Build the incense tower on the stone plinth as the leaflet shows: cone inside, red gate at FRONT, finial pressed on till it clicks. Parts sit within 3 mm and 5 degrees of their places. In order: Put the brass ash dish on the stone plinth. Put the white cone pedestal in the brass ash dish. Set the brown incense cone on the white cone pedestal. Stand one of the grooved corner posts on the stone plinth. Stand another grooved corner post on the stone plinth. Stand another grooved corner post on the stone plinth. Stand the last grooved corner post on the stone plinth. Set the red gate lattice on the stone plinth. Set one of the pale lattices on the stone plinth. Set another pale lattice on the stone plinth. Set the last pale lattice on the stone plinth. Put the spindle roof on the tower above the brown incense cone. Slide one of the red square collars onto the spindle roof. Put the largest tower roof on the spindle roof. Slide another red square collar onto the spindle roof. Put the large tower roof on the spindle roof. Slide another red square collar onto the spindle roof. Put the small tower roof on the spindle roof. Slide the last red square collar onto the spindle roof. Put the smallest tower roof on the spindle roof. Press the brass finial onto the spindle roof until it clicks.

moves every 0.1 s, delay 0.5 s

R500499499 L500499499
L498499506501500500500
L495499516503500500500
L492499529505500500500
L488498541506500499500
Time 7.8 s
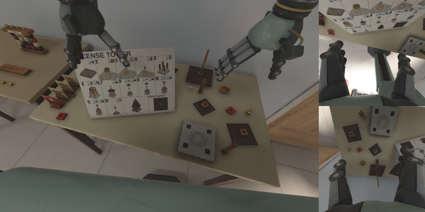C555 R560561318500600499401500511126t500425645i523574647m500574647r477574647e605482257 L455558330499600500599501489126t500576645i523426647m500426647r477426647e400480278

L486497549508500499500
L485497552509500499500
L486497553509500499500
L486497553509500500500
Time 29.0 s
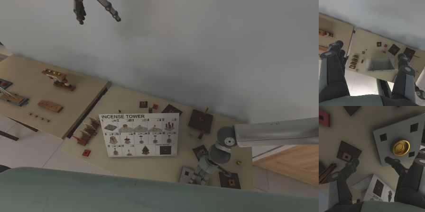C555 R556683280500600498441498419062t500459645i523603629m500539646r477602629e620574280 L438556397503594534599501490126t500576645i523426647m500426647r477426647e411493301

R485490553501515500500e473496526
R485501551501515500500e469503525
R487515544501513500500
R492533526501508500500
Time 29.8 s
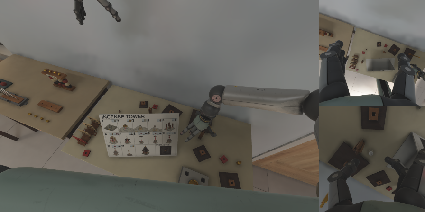C555 R555678328499600499410499456062t500459645i523603629m500539646r477602629e609567293 L438556397503594534599501490126t500576645i523426647m500426647r477426647e411492300

hold
hold
hold
R500507499t500503500m500497500
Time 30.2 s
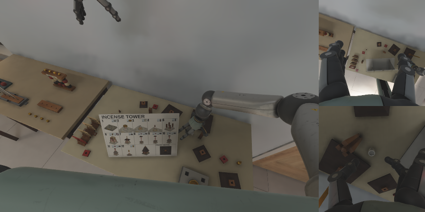C555 R553694333500600499408499460062t500459645i523603629m500539646r477602629e600576296 L438556397503594534599501489126t500576645i523426647m500426647r477426647e411492300

R499514499t500507500m500493500
R499515498t500510500m500490500
R500512499500500499500t500512500m500488500
R500507499t500512500m500488500
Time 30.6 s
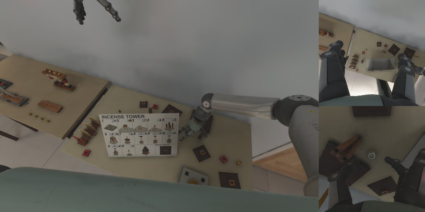C555 R553696333500600499408499460062t500459645i523603629m500539646r477602629e599579296 L438556397503594534599501490126t500576645i523426647m500426647r477426647e411492300

Rt500512500m500488500
Rt500512500m500488500
Rt500512500m500488500
Rt500503499m500497499
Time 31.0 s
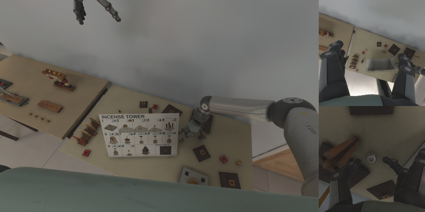C555 R553702332500600499408500460050t500465645i523603629m500533646r477602629e597581295 L438556397503594534599501490126t500576645i523426647m500426647r477426647e411492300

Rt500506498i500497503m500492497r500498502
Rt500506498i500493506m500491496r500493505
Rt500506498i500492506r500493506
Ri500493506r500494505
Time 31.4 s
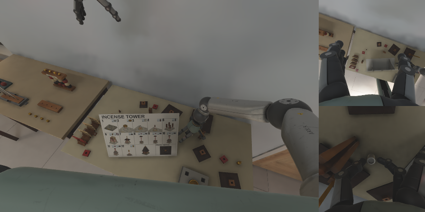C555 R553703332500600499408500460023t500478645i523603629m500519647r477602629e596583296 L438556397503594534599501490126t500576645i523426647m500426647r477426647e411492300

Ri500494505r500494505
Ri500493505r500494505
Rr500494504
hold
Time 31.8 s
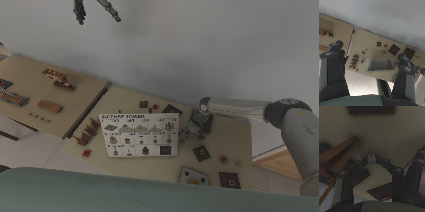C555 R553703332500600499408500460017t500481645i523599632m500516646r477598633e596583296 L438556397503594534599501490126t500576645i523426647m500426647r477426647e411492300

Ri500501499r500497502
Rr500496502
hold
hold
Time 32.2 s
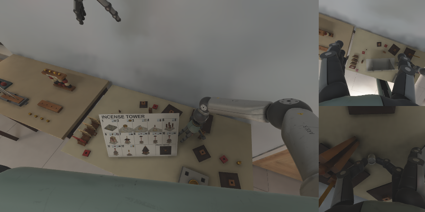C555 R553703332500600499408500460016t500482644i523590639m500516646r477592638e596583296 L438556397503594534599501490126t500576645i523426647m500426647r477426647e411492300

R500487499r500496502
R500473499r500495502e507483504
R501459497
R502451492r500496502
R506453478r500497502
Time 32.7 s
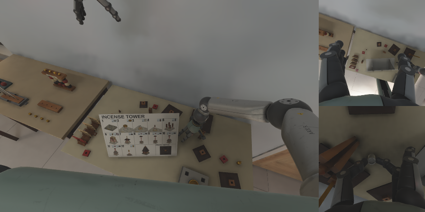C555 R553703332500600499408500460016t500482644i523584643m500516646r477585642e596583296 L438556397503594534599501490126t500576645i523426647m500426647r477426647e411492300

R511461462
R514471451
R515479446e530488477
R514485443e527491476
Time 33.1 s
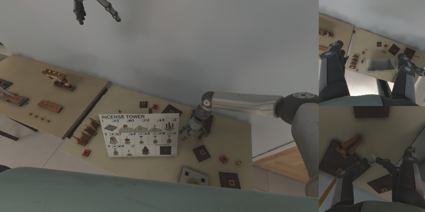C555 R553690332500600500408500460016t500482644i523584643m500516646r477580644e600576296 L438556397503594534599501490126t500576645i523426647m500426647r477426647e411492300

R511487442499500500500e524495475
R502494442e516503480
R492502443499500501500e506509488
R482511444e496518498
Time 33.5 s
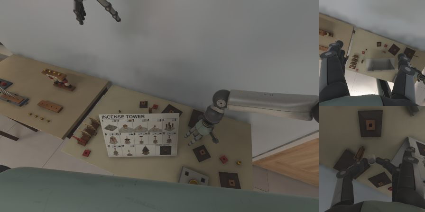C555 R558674316500600500408500460016t500482644i523584643m500516646r477578645e614567289 L438556397503594534599501489126t500576645i523426647m500426647r477426647e411492300

R476517449499500500500e485526508
R473520451e478531512
R473520453e475534511
R476521458e476533507
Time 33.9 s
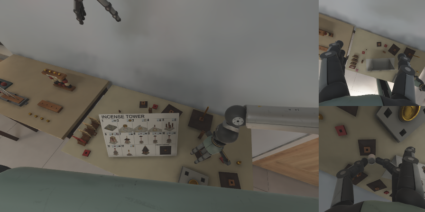C555 R560670291500600500408500460016t500482644i523584643m500516646r477578646e624565278 L438556397503594534599501490126t500576645i523426647m500426647r477426647e411493301

R481523466
R489521480
R496518493
R500510499
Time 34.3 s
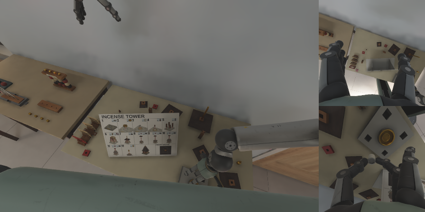C555 R549678269500600499408499460016t500482644i523584643m500516646r477578646e619576280 L438556398503594534599501490126t500576645i523426647m500426647r477426647e412493301

hold
hold
hold
R500503500499500500500
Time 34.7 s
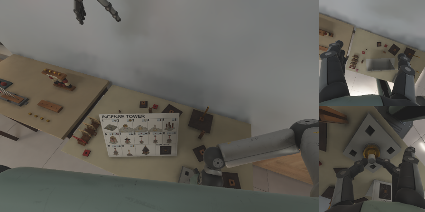C555 R542687257500600499408499460016t500482644i523584643m500516646r477578646e610589281 L438556397503594534599501490126t500576645i523426647m500426647r477426647e412493301

R500507500
R500507500499500500500
R500505499
R500504499
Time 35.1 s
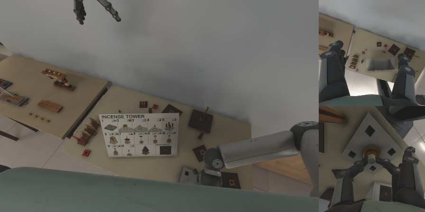C555 R542689257500600499408499460016t500482644i523584643m500516646r477578646e610590280 L438556398503594534599501490126t500576645i523426647m500426647r477426647e411493301

R500503499
R500502499
R500502499
R500502499
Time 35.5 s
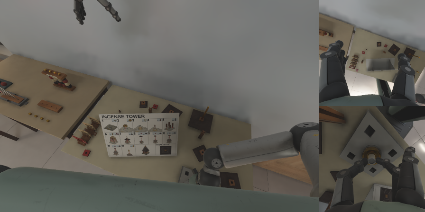C555 R542691258500600497408498460016t500482644i523584643m500516646r477578646e610591280 L438556398503594534599501490126t500576645i523426647m500426647r477426647e412493301

R500501499
R500501499
hold
hold
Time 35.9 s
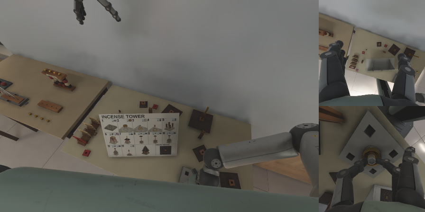C555 R542693258500600497408498460016t500482644i523584643m500516646r477578646e610591279 L438556398503594534599501490126t500576645i523426647m500426647r477426647e412493301

R500499499
hold
Li500495498r500495498
Li500487494r500487494
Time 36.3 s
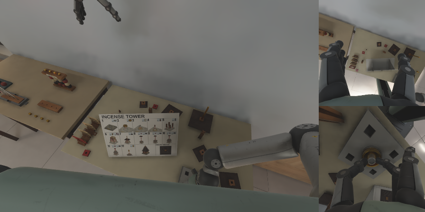C555 R542694258500600497408498460016t500482644i523584643m500516646r477578646e610592279 L438556398503594534599501490126t500576645i523426647m500426647r477426647e412493301

Li500477487r500477487
hold
Li500484489r500484489
Li500490492r500490492
hold
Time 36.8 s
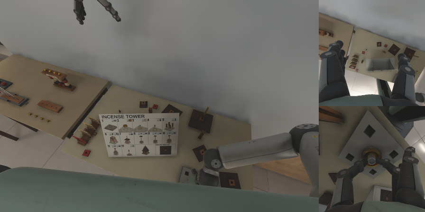C555 R542694258500600497408498460016t500482644i523584643m500516646r477578646e610592279 L438556398503594534599501490126t500576645i523425646m500426647r477425646e412493301

hold
Rt500504499i500504498m500494499r500501499
Rt500501500i500501499m500498500r500500499 Li500498498r500498498
Rt500499500i500499500m500501500r500500501
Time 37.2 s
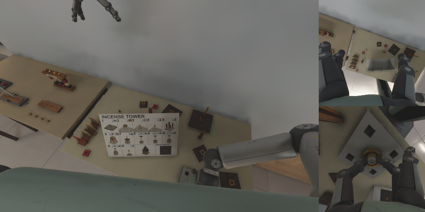C555 R542694258500600497408498460016t500482644i523584643m500516646r477578646e610592279 L438556398503594534599501490126t500576645i523403634m500426647r477403634e412493301

Ri500499501r500500501
Rt500499500
Rt500498500m500501499r500499500
Rt500496500i500502499m500503500r500504497
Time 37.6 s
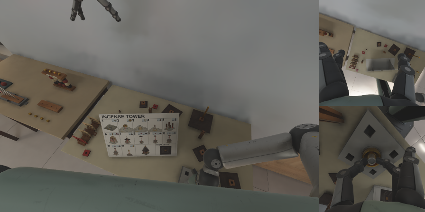C555 R542694258500600497408498460017t500482644i523585642m500516646r477578645e610592279 L438556398503594534599501490126t500576645i523399631m500426647r477399631e412493301

Rt500493500i500508495m500506500r500508495
Rt500492500i500509494r500512493
Rt500491501i500512491r500514492
Rt500491501m500504501r500513491
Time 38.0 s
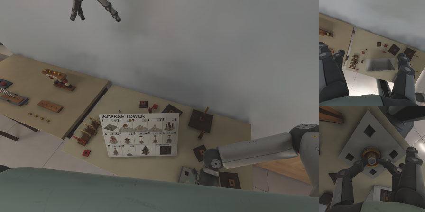C555 R542694258500600497408498460019t500481645i523585643m500518646r477578646e611592279 L438556398503594534599501490126t500576645i523399631m500426647r477399631e412493301

Rt500491501i500505496m500504501r500511492
Rt500491502i500504497m500505502r500509493
Rt500491502i500504497r500506495
Rt500491503m500505502
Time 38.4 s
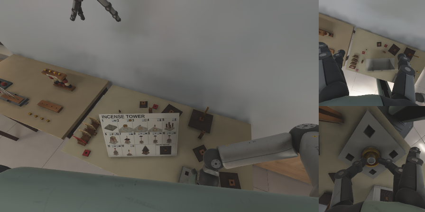C555 R542693257499600497408498460025t500478644i523591638m500521646r477587641e611592279 L438556398503594534599501490126t500576645i523399631m500426647r477399631e412493301

Rt500497501i500504496m500505501r500501499
Rt500503500r500503498
R500500499t500505499i500504496 L500501498500499500500t500498500i500498498m500502500r500498498
R500490499t500505499i500504496r500502498 L498510496497493499500t500495500m500505500
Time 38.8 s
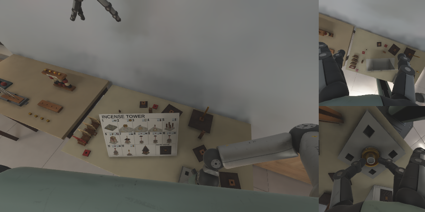C555 R542693258499600497408498460030t500475644i523597634m500522646r477600631e611592279 L438556398503594534599501490126t500576645i523399631m500426647r477399631e412493301

R503480500500499500500i500504496 L496523494494485497500t500492500m500508500
R517478507500495500500t500502500m500499500 L494538493492476496500t500490500m500510500r500498498
R534482515500491500500m500497499 L493550491489469495500t500490500m500511500
R549488521501487500500e544460471 L493557489487465495500t500491500m500511500
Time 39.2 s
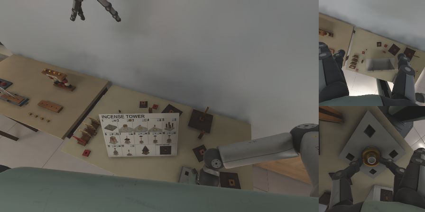C555 R542693258499600497408498460036t500470646i523598633m500524646r477601631e611591279 L438556398503594534599501490126t500575645i523399631m500426647r477399631e412493301

R557494524501484500500e544459463 L493557489487464494500t500493500m500511500
R560496525501483500500i500504496m500499500e539462458 L492558488487463493500t500494500m500511500
R560496526501482500500 L490559487488463493500t500494500m500511500
R559496526501482500500 L488559488490464491500t500493499m500511500
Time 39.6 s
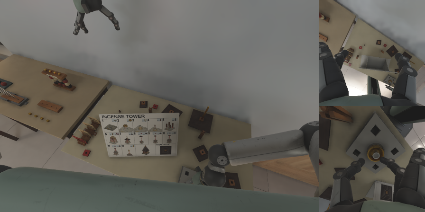C555 R548686260500600497411498455035t500474645i523598633m500527647r477603629e615587279 L436569395499597525598497518113t500567645i523400631m500436647r477400631e412497305

R558496525501483500500 L488560488493464489500t500492499m500511500
R557495525501483500500i500504496 L487561487495463487500t500492499m500512500
R553496523501484500500 L488559487497464486500t500492500m500512500
R541497517500488500500 L489558488499464485500t500491500m500512500
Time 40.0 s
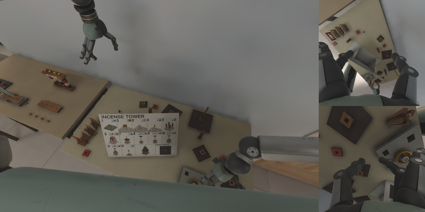C555 R572683270500600498423499436033t500474645i523598633m500524646r477603629e632570263 L432595390500600504574497567092t500558646i523400631m500449647r477400632e413511314

R527498511500492500500 L490558488499465486500t500491500m500512500
R514498506501496499500i500504496 L490560488499468487500t500491500m500511500e468542479
L492559491500473489500t500491500m500506500e479536481
L495560493500480491500t500490500m500504500
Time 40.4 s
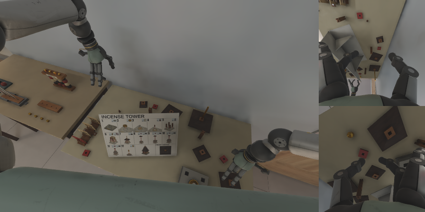C555 R598682282499600499442499418032t500474645i523598634m500524646r477603629e640560246 L428621385516599498527497596071t500551645i523400631m500462647r477400632e402530316

R500500499 L497561494500486494500t500489500
L499561497501493497500t500488500
Ri500504497 L501561498501498499500t500497499i500498498m500506498
L502558499t500487496i500500499m500522492r500500499
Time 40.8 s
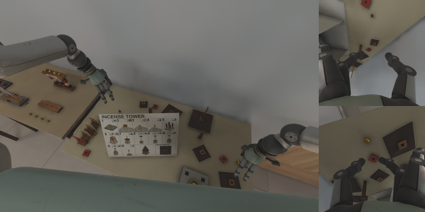C555 R609681286500600499451499413032t500474645i523597634m500524646r477603629e641558242 L424648381533594509476499597049t500541645i523400631m500475647r477400632e384549307

L501553499t500498500i500498498m500499500r500497497
Ri500504496 L500541498t500496501r500497497
L500526498i500497498m500488504r500497498
Ri500504497 L500512499t500498501
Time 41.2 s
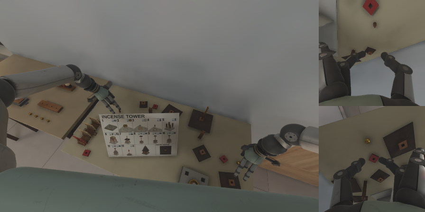C555 R609681286500600499451499413032t500474645i523597634m500524646r477603629e641558243 L423674379538591515459502591036t500530645i523400631m500477647r477400632e384564304

Li500496496r500496496
Lt500499500i500497497r500497497
Li500498498r500498498
hold
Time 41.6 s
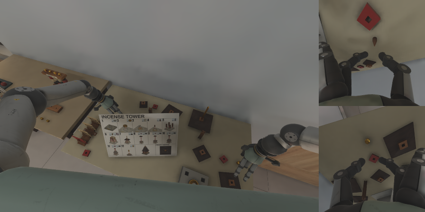C555 R609681286500600499451499413032t500474645i523600632m500524646r477603629e641558242 L423695379538591515459502591027t500526645i523401633m500481646r477401633e395579307

hold
hold
L499499499
hold
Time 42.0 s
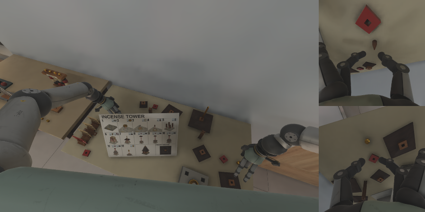C555 R609681286500600499451499413032t500474645i523603629m500524646r477603629e641558242 L423697379538591516459501591029t500524645i523398629m500478647r477398629e397582308

hold
L500499499
hold
L499504499t500496500m500504500
L498513501501499500500t500494500m500506500
L498518501
L499518500t500494500m500506500
L500513499t500494500m500506500
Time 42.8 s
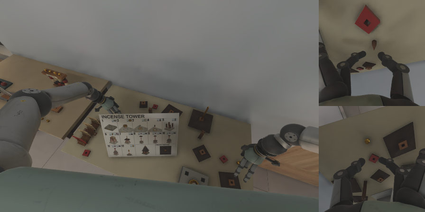C555 R609681286500600499451499413032t500474645i523603629m500524646r477603629e641558242 L423697379538591516459501591029t500524645i523398629m500478647r477398629e397582308

Lt500494500m500506500
Lt500494500m500506500
Lt500499499m500502499
Lt500496498i500502502m500507497r500502502
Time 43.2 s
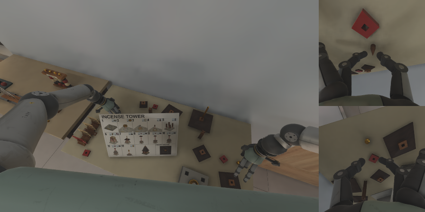C555 R609681286500600499451499413032t500474645i523603629m500524646r477603629e641558243 L422702380538591516459501591020t500520645i523398629m500482647r477398629e402586308

Lt500495497i500506505m500510495r500506505
Lt500494498
Li500506505r500506505
Li500506505m500509497r500506505
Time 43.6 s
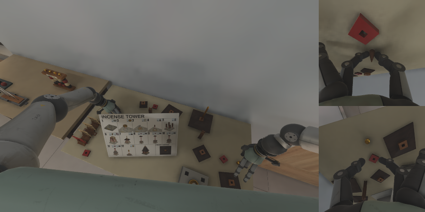C555 R609681286500600499451499413032t500474645i523603629m500524646r477603629e641558242 L422706380538591517459501591011t500515645i523398629m500487648r477398629e406589308

L500492499i500506505r500507505
L500479499i500507505r500507505
L504464498500501500500i500504503
L511452497500504500500i500501501r500504503
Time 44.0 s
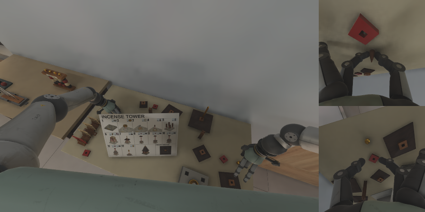C555 R609681286500600499451499413032t500474645i523603629m500524646r477603629e641558242 L422706380538591517458501591009t500515645i523402633m500488646r477402633e406589308

L518443496500506499500i500501500r500503502
L521441495500506499500i500499500r500502501e479461500
L522440495499507500500r500499499e486462501
L522442494499508500500r500500499
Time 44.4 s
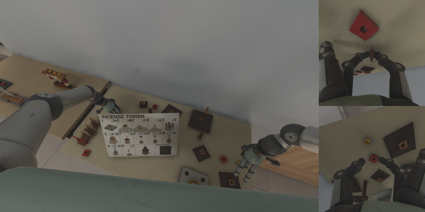C555 R609681286500600499451499413032t500474645i523603629m500524646r477603629e641558242 L422702380538591517458500591009t500515645i523408638m500488647r477409638e401586308

L524441493499510500500i500500499r500501501
L525441490499512499500i500503502r500503502
L526444486499512499500i500504503r500504502
L527447481499513500500i500505503r500501500
